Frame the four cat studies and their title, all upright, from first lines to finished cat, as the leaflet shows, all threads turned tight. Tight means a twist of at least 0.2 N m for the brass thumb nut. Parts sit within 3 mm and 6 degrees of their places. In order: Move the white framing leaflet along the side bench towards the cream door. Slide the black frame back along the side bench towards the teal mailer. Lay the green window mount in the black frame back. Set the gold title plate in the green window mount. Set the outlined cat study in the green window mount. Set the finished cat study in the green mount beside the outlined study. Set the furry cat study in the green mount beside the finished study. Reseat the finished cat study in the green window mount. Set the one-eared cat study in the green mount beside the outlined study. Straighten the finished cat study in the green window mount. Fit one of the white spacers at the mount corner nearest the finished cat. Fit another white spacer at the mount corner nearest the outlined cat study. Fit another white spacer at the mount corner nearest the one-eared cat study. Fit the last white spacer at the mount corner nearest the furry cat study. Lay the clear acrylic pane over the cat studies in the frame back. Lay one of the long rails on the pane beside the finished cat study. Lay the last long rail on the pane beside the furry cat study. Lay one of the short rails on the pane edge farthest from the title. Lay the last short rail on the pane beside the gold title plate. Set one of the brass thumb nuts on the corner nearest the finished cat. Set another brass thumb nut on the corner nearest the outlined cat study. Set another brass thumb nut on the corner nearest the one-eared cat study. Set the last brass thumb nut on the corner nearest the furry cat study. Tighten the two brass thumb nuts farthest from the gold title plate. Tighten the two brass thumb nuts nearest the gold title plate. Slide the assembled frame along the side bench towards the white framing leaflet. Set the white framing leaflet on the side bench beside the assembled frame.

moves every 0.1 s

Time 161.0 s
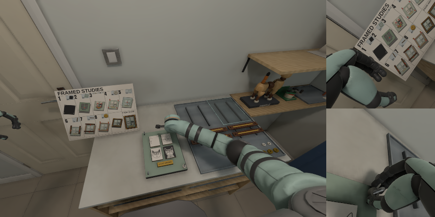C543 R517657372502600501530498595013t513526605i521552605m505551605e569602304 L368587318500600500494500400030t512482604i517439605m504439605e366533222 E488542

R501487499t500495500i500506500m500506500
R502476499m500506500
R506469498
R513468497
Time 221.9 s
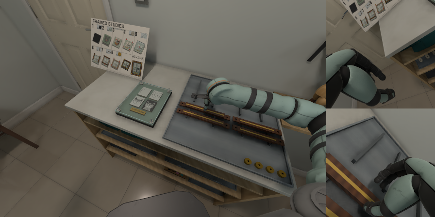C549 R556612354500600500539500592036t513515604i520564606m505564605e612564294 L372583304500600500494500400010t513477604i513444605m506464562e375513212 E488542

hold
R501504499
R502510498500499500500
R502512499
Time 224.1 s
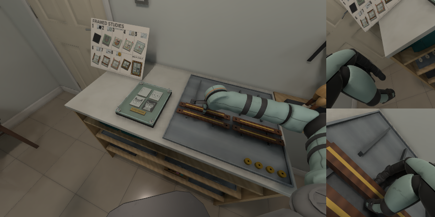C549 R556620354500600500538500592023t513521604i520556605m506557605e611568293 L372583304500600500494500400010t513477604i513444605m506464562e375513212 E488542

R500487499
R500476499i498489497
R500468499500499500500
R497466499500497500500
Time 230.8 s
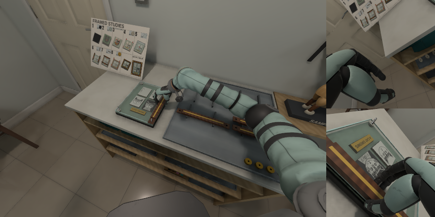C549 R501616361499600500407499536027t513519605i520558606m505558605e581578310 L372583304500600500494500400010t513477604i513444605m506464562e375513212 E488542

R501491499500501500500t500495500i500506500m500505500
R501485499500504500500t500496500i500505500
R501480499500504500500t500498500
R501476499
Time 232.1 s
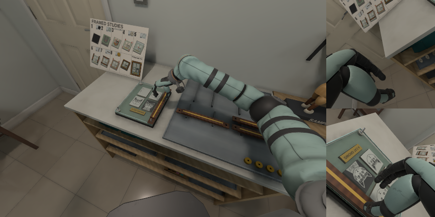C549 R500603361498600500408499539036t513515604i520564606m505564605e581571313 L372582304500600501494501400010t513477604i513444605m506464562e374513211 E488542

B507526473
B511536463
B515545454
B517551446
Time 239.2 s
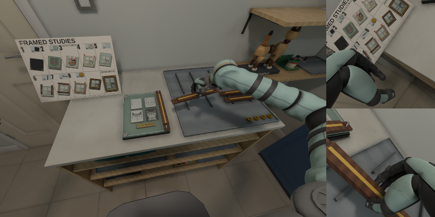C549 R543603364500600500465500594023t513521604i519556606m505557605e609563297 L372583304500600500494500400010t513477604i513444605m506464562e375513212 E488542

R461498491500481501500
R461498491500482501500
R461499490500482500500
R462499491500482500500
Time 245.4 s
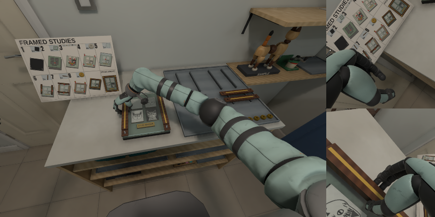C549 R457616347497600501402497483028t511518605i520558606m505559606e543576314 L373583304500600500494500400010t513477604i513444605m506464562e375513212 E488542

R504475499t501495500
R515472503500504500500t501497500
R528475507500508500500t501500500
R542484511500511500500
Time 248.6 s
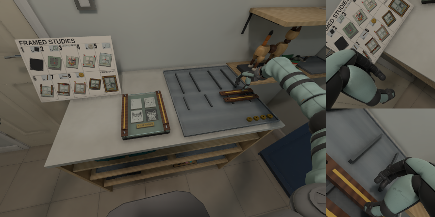C549 R612611389500600500482500598036t512515605i520564606m506564605e612564294 L372582304500600500494500400010t513477604i513444605m506464562e374513212 E488542

hold
hold
hold
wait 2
R499499499
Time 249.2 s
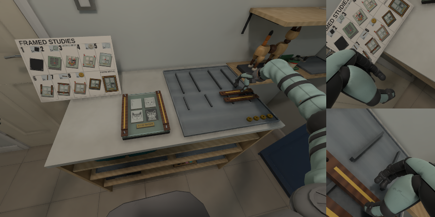C549 R612612389500600500483500599036t512515605i520564606m506564605e611565294 L372582304500600500494500400010t513477604i513444605m506464562e374513212 E488542

hold
R499498499
hold
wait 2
R500504498501500501500
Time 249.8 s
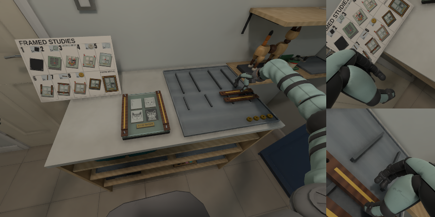C549 R612613389500600500483500598036t512515605i520564606m506564605e611565294 L372583304500600500494500400010t513477604i513444605m506464562e374513212 E488542

R500510498
R500512498
R500512499
R500509499500499500500
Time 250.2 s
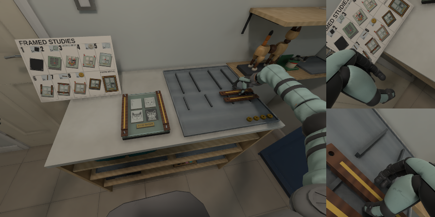C549 R612619389499600500483500598036t512515605i520564606m506564605e611568294 L372582304500600500494500400010t513477604i513444605m506464562e374513212 E488542

R500505499
R500502499
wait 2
Rt501503500i500496499m500498500
Rt501505500i500494499m500496500
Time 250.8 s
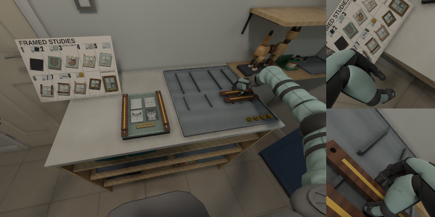C549 R612620389499600500482500598035t512515605i520563606m506564605e610569294 L372582304500600500494500400010t513477604i513444605m506464562e374513212 E488542

Rm500496500
Rt500505500i500496500m500496500
Rt500504500i500496500m500496500
Rt500499500i500501500m500496500
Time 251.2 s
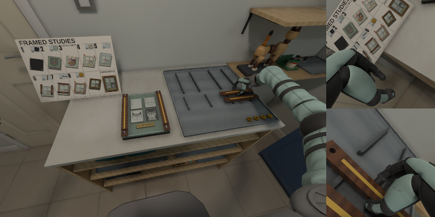C549 R612620389500600500482500598026t513520605i520558605m506559605e610569294 L372583304500600500494500400010t513477604i513444605m506464562e374513212 E488542

Rm500496500
Rt500506499i500498500m500499500
Rt501516497i500493499m500497499
Rt502523493i499490497m499494497
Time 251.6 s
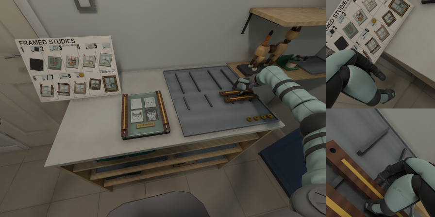C549 R612620389500600500482500598024t513521605i520558605m506558605e610569294 L372583304500600500494500400010t513477604i513444605m506464562e374513212 E488542

R500496498i499490497m499491496
R500487498t502520493i499489497m499490496
R499475499i499488497
R498467499
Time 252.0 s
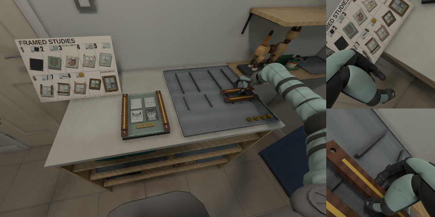C549 R612615389500600500482500598023t513522604i520558605m505558605e611566294 L372582304500600500494500400010t513477604i513444605m506464562e374513212 E488542

R494465498
R482472497
R469481496
R460489496
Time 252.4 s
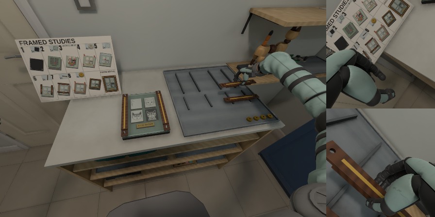C549 R606604389500600500482500598023t513522604i520557605m505558605e614561293 L372582304500600500494500400010t513477604i513444605m506464562e374513212 E488542

R456495496
R455498495
R456499495e494499507
R456499495
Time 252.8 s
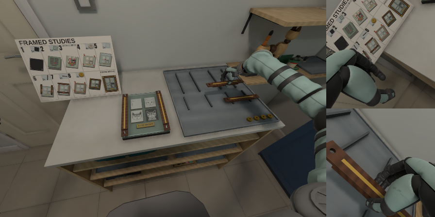C549 R585603387500600500482500598023t513522604i520557605m505558605e612561294 L372583304500600500494500400010t513477604i513444605m506464562e374513212 E488542

R455498495
R455498495
R456498495
R456498496
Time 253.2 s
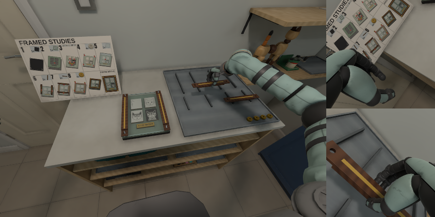C549 R565603386500600500482500598023t513522604i520557605m505558605e608562299 L372583304500600500494500400010t513477604i513444605m506464562e375513212 E488542

R456499495
R456498495
R455498495
R455498495
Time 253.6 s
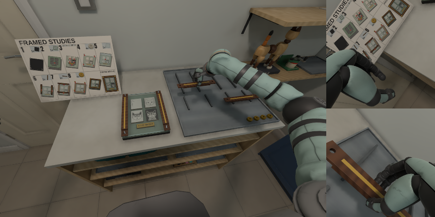C549 R548603384500600500482500598023t513522604i520557605m505558605e599565305 L372583304500600500494500400010t513477604i513444605m506464562e375513212 E488542

R456499495
R457498495
R456498495
R456498495
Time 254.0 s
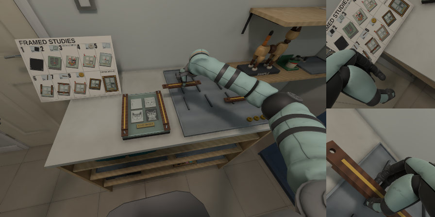C549 R525603383500600500482500598023t513522604i520557605m505558605e587566312 L372583304500600500494500400010t513477604i513444605m506464562e375513212 E488542

R457498495
R457499495
R456499495
R456498495
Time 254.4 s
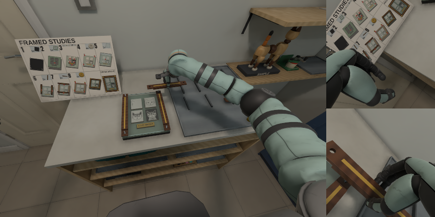C549 R508603381500600500482500598023t513522604i520557605m505558605e572567316 L372583304500600500494500400010t513477604i513444605m506464562e375513212 E488542

R457498495
R457498495
R457499495
R458501495
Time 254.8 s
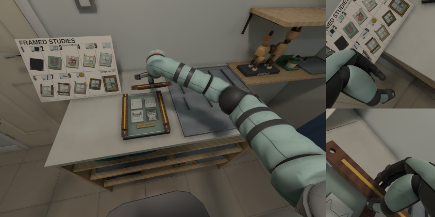C549 R486603380500600500482500598023t513522604i520557605m505558605e555567318 L372583304500600500494500400010t513477604i513444605m506464562e375513212 E488542

R462505496
R477513497
R492518498
R500512499
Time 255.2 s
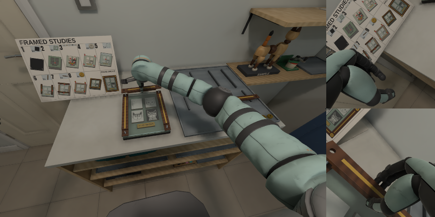C549 R475609379500600500482500598023t513522604i520557605m505558605e544568317 L373583304500600500494500400010t513477604i513444605m506464562e376513212 E488542

hold
hold
hold
R501499499500501500500
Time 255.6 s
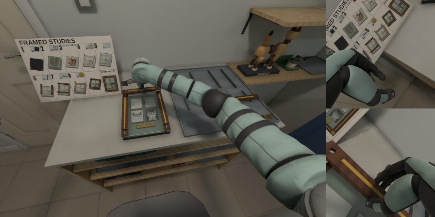C549 R475610379500600500482500598023t513522604i520557605m505558605e544568317 L373583304500600500494500400010t513477604i513444605m506464562e375513212 E488542

R501499499
Rt503519494m500490496
hold
hold
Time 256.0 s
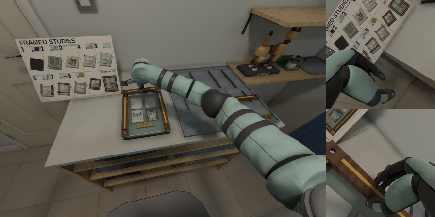C549 R475610379500600500483500599023t514522604i520557605m505557605e543568317 L373583304500600500494500400010t513477604i513444605m506464562e375513212 E488542

Ri498488497
Rt501520494
Rm500491497
hold
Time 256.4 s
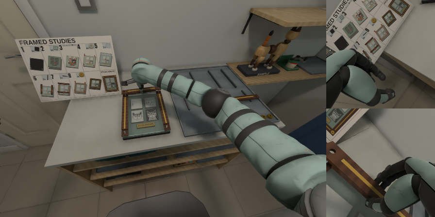C549 R475610379500600500483500599023t513522604i520557605m506557604e544568317 L373583304500600500494500400010t513477604i513444605m506464562e375513212 E488542

hold
hold
hold
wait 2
R503498499
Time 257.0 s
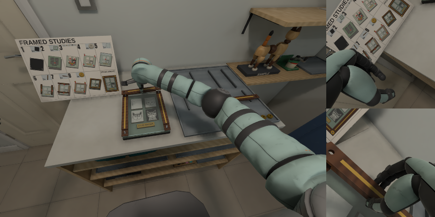C549 R475610379500600500483500599023t513522604i520557605m506557605e543568317 L373583304500600500494500400010t513477604i513444605m506464562e375513212 E488542

hold
hold
hold
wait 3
R501500498500500502500
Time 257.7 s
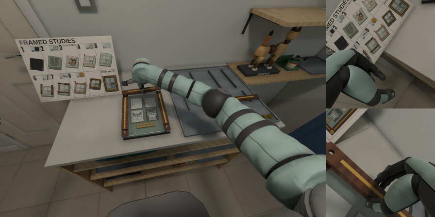C549 R475610379500600500483500599023t513522604i520557605m506557605e544569317 L373583304500600500494500400010t513477604i513444605m506464562e375513212 E488542

R502503498500501503500
R502505499500501503500e502501500
R501505500
R502504499
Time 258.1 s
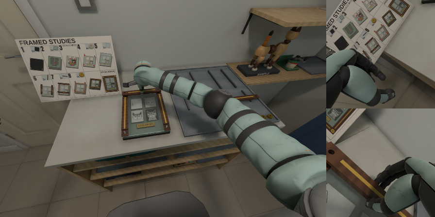C549 R475612379496600500484499599023t513522604i520557605m506557605e545569317 L373583304500600500494500400010t513477604i513444605m506464562e375513212 E488542

R502504499
R501502499
hold
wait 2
R501499499
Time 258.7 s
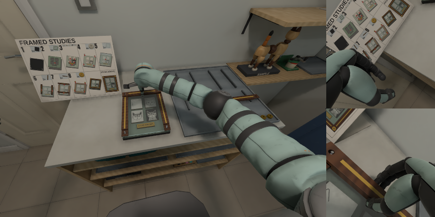C549 R475614379496600500484499599023t513522604i520557605m506557605e545570316 L373583304500600500494500400010t513477604i513444605m506464562e375513212 E488542

R501501500
R501503500
R501503499
hold
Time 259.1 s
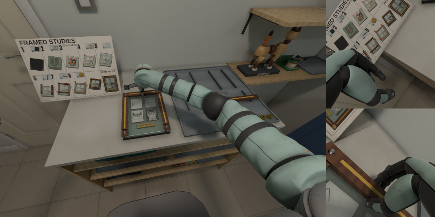C549 R475616379496600500484499599023t513522604i520557605m506557605e545571316 L373583304500600500494500400010t513477604i513444605m506464562e375513212 E488542

hold
hold
Rt502510498i499494499m500495499
R501498499500499500500t501500500i500499500m500499500
R501498499500498500500t500499500i500501500m500501500
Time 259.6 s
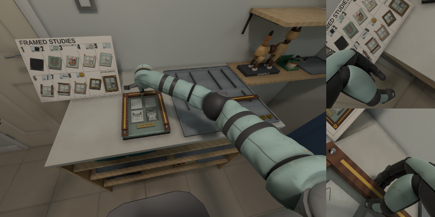C549 R475616379496600500483499598025t513520605i520557606m506557605e545571316 L373583304500600500494500400010t513477604i513444605m506464562e375513212 E488542

R501498499500497500500t499499500i500502500m500502500
Rt500499500i500502500m500503500
R501495499500498501500t500498500i500503500m500503500
R501486498t500495500i500505500m500505500
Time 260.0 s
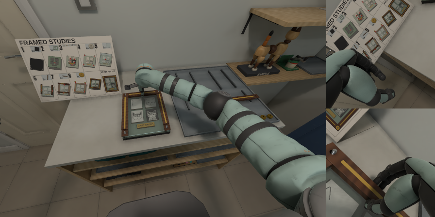C549 R475615379496600500479499598030t513518605i520560606m506561605e545571316 L373583304500600500494500400010t513477604i513444605m506464562e375513212 E488542

R504477499t500496500m499503500
R514473499
R525474498
R539483499500500499500
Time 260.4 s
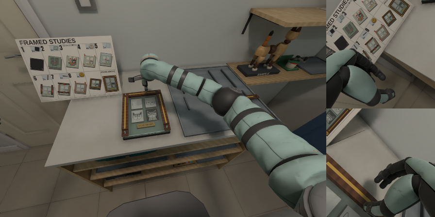C549 R482604379496600500479499598036t513515605i520564606m505563605e552568318 L373583304500600500494500400010t513477604i513444605m506464562e375513212 E488542

R548493499
R553498499e545501497
R553499499500501500500e545499494
R553499499
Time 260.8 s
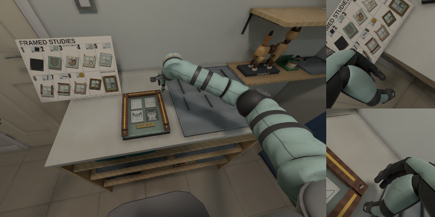C549 R504604379496600501480498598036t513515605i520564606m505563605e572568316 L372583304500600500494500400010t513477604i513444605m506464562e375513212 E488542

R553499498499501499500
R553499498
R552499499
R552499499
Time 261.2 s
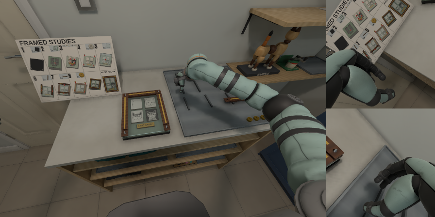C549 R524604378497600500480499598036t513515605i520564606m505563605e590567310 L372583304500600500494500400010t513477604i513444605m506464562e375513212 E488542

R552499499500500499500
R553498499
R552498499
R552499499
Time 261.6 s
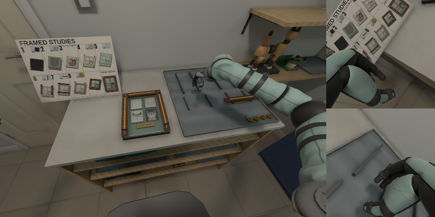C549 R550604378498600500480499598036t513515605i520564606m505563605e605564301 L372583304500600500494500400010t513477604i513444605m506464562e375513212 E488542

R552499498500501499500
R551499498
R552499499
R552499499
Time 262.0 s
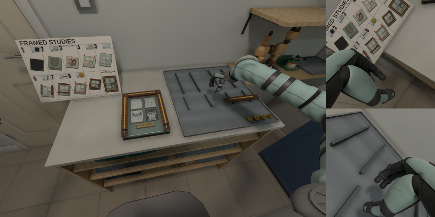C549 R572604377498600500481499598036t513515605i520564606m505563605e615560292 L372583304500600500494500400010t513477604i513444605m506464562e374513212 E488542

R551498499500501499500
R551498498
R551499498
R551499499
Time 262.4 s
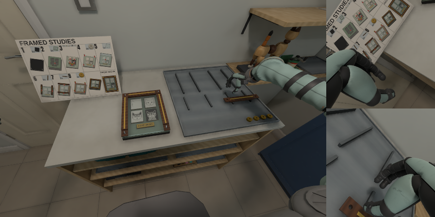C549 R592604377499600501482499598036t513515605i520564606m505563605e621556284 L372583304500600500494500400010t513477604i513444605m506464562e374513212 E488542

R551500499
R547504498500501499500
R539510498
R523516499
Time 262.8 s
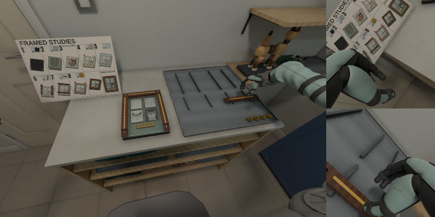C549 R614608376499600500482500598036t513515605i520564606m505563605e623556281 L372583304500600500494500400010t513477604i513444605m506464562e374513212 E488542

R507520499
R500512499
R499503499
hold
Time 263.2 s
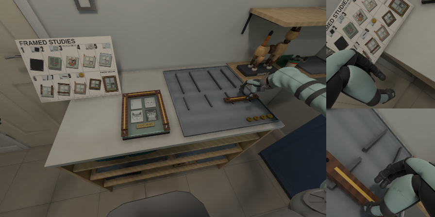C549 R614613376500600500482500598036t513515605i520564606m505563605e622559281 L372583304500600500494500400010t513477604i513444605m506464562e374513212 E488542

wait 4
R499498499
hold
hold
hold
